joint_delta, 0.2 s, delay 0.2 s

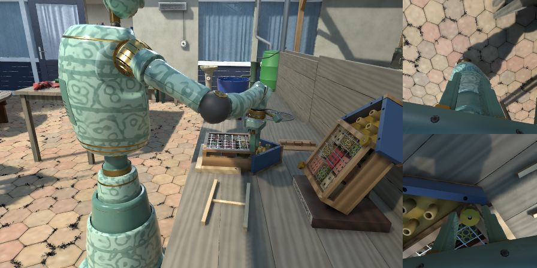R joints 50 58 -50 96 104 -111 123, 458 -378 111, -1 0 -100, -84 -54 1, 38. L joints 25 63 -24 128 117 -130 -54, 343 330 162, 0 -1 -100, 54 -84 1, 29. Torso joints 383. Base. Camera -208 -1124 514, 47 82 -34, 87 -49 1

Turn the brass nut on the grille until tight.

R469486545504492472017500 B500500500
